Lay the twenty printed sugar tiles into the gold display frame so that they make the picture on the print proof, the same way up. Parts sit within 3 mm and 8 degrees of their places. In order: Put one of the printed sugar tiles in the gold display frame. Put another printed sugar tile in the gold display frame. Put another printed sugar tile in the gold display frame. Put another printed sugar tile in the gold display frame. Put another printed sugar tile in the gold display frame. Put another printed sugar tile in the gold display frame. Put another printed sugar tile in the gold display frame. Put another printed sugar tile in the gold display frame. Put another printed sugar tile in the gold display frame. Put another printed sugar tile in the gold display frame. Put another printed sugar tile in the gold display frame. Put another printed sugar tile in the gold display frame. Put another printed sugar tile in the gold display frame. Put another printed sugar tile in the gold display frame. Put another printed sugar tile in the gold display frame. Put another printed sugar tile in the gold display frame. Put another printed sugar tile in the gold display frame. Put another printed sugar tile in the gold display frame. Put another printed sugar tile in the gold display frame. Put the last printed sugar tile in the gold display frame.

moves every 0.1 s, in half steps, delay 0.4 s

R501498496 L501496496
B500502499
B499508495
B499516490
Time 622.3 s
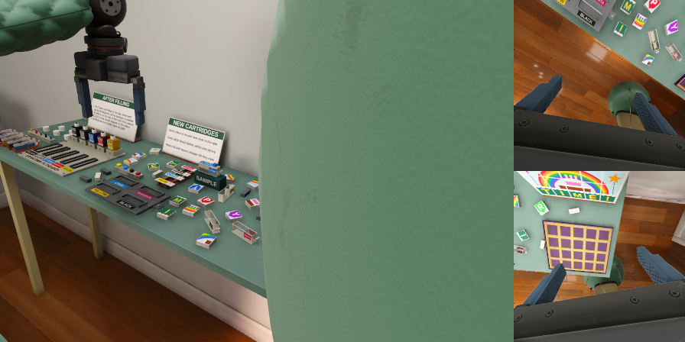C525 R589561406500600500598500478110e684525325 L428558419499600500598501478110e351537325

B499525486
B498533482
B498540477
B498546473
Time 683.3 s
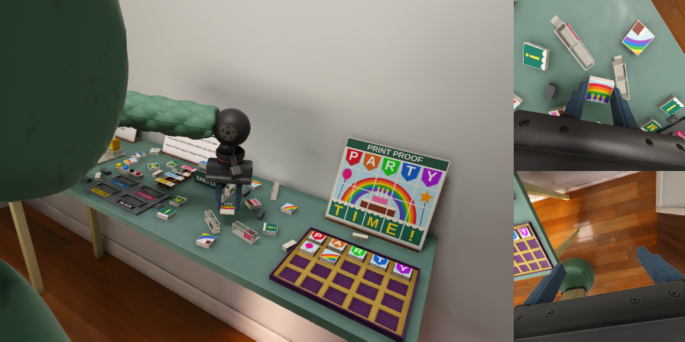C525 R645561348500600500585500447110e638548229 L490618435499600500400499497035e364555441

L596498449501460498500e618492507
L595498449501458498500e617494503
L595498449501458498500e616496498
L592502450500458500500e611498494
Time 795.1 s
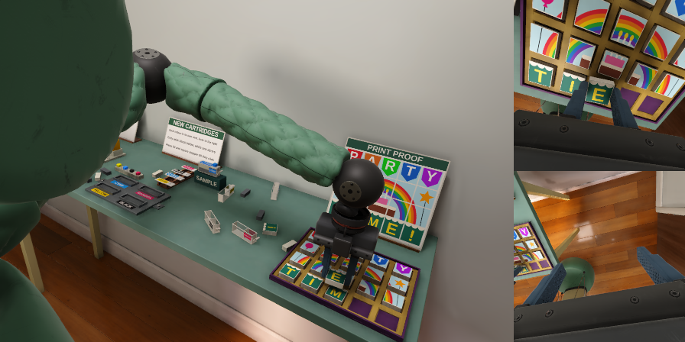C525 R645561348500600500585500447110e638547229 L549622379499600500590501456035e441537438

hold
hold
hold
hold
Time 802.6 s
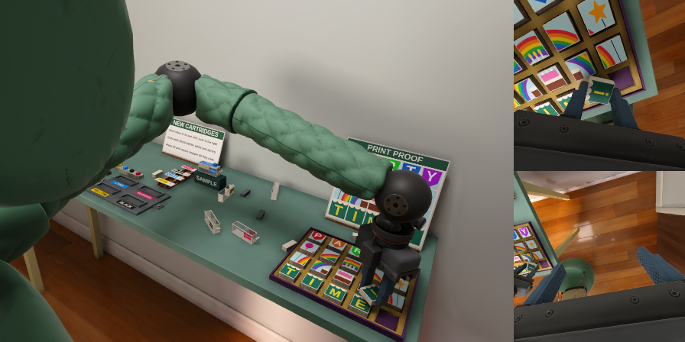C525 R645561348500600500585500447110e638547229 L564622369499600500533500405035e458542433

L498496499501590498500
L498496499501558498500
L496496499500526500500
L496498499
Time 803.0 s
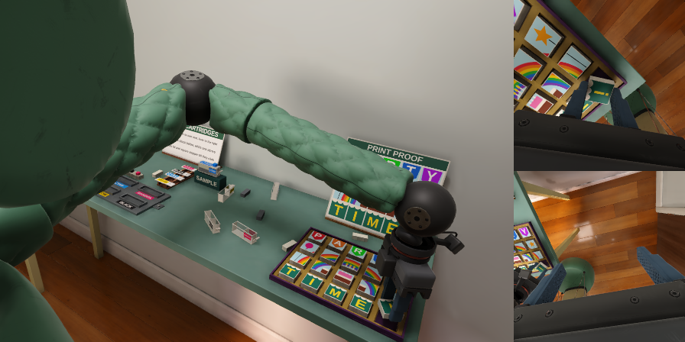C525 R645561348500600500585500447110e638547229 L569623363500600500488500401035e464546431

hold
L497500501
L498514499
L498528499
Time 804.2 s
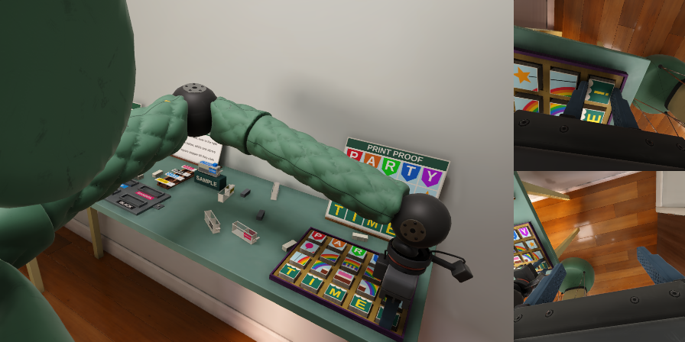C525 R645561348500600500585500447110e638548229 L569629364500600500447500415039e465553432

L494440500
L481432513
L463448530500500500540
L447446548500500500540
L437438557500500500540e426480526
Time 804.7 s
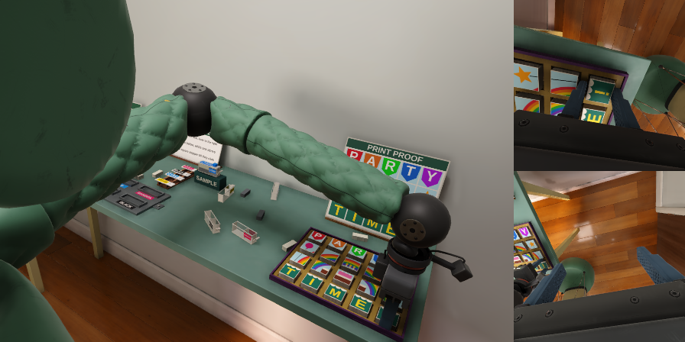C525 R645561348500600500585500447110e638547229 L569627364500600500447500415039e465551432

L431434562500500500540e419472524
L431436562500500500539
L430438561
L431440564
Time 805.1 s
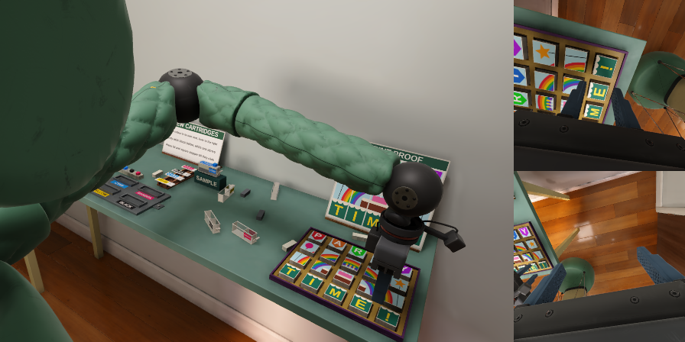C525 R645561348500600500585500447110e638547229 L563615369500600500447500415050e456545435

L434444560e424488513
L440450554e432488509
L453460541e449492507
L465472531
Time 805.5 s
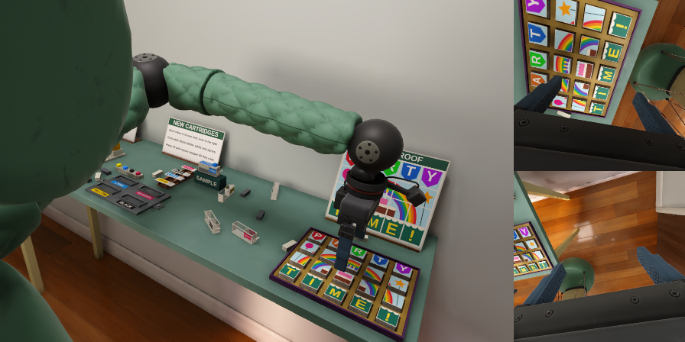C525 R645561348500600500585500447110e638548229 L549602382500600500447500415110e437540440

L480484517
hold
hold
hold
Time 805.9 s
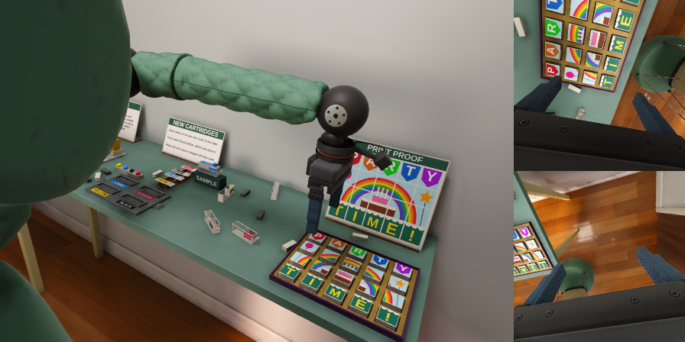C525 R645561348500600500585500447110e638548229 L537593393500600500447500415110e421536442

hold
hold
hold
hold
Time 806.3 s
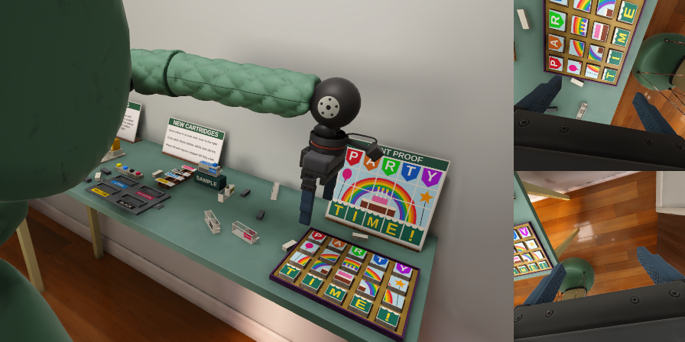C525 R645561348500600500585500447110e638547229 L535591395500600500447500415110e418536442

hold
hold
hold
hold
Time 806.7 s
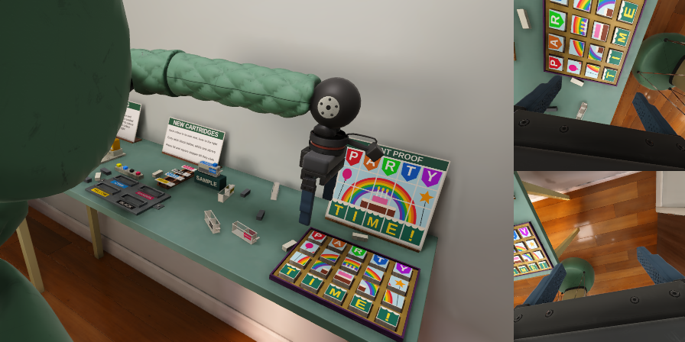C525 R645561348500600500585500447110e638547229 L535591395500600500447500415110e418536442

hold
hold
hold
hold
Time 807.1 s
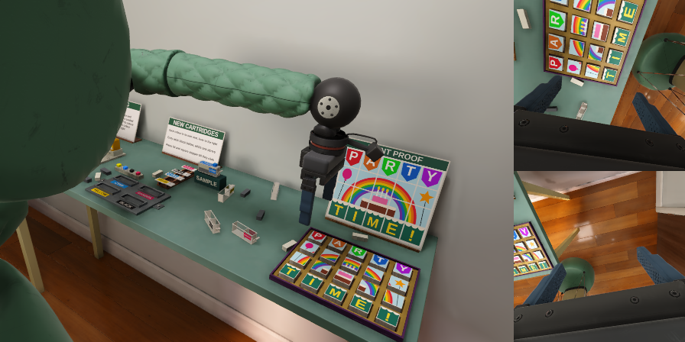C525 R645561348500600500585500447110e638547229 L535591395500600500447500415110e418536442

done
